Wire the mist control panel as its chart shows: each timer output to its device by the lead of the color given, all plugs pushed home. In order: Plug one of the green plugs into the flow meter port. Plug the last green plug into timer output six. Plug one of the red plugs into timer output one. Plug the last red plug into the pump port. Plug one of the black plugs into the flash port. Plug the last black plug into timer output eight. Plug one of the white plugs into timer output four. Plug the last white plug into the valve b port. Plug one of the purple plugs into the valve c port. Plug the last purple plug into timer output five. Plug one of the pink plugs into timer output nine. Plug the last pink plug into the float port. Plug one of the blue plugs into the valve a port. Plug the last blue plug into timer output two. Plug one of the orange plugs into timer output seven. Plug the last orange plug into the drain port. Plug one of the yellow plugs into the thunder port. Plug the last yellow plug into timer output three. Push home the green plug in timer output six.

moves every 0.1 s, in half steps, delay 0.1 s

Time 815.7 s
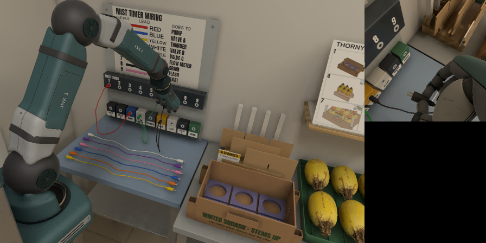C530 R499628497464576555583552481001t518535606i518557608m507545562e449532406

R569524549497522510500
R544542563498514507500
R530544564498508505500
R521536558499504503500
R515524548501502502500
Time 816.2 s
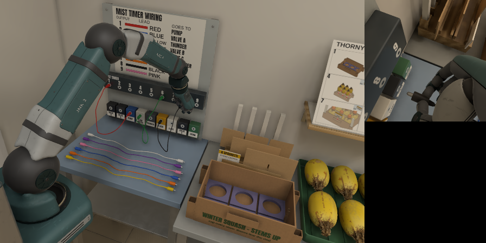C530 R511636511466575556576557470001t518535606i518557608m507545562e458544419

R510510535
R505502519
Rt502516491i504484490
Rt501514492i503485491
Rt501510495i502489494m500500499
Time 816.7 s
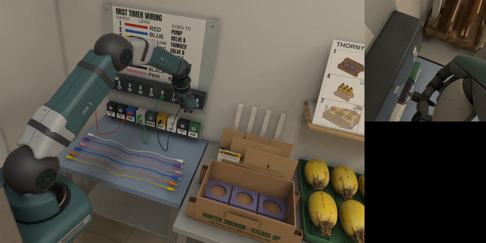C530 R513638518466575557576558470001t518535606i518557608m507545562e461551425

Rt501508496i502491495
R503498501502498499500
R505496507501498497500m500500501
R504496511501498497500
R503498509
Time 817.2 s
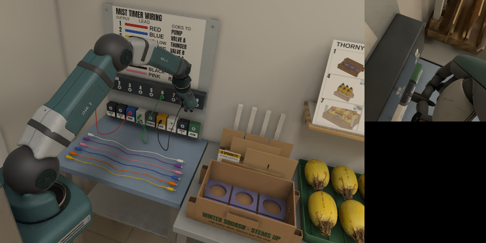C530 R513637519466575557577557471001t518535606i519557608m507545562e461551425

R503500508
R503500508500500500500
R503500508
R503500508
Rt501510495i501489494
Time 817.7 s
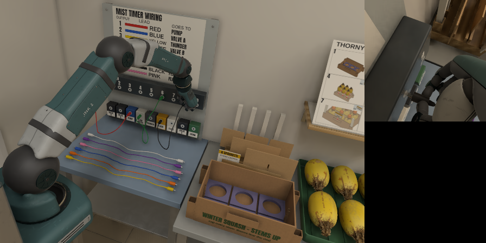C530 R514637521465575557577557471002t518535606i519557608m507545563e462554427

R500498506t502512494i502488493
Rt502514493i503486492
R501500504t502516491i503485490
Rt503517490i504483489
Rt503518489
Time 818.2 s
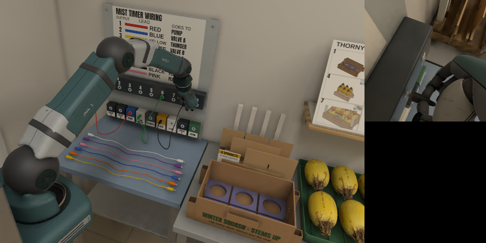C530 R514637521466575557577557471001t517535606i519557608m507545563e462554427

hold
Rt503518490
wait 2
R500500506
R502500510
R503500514
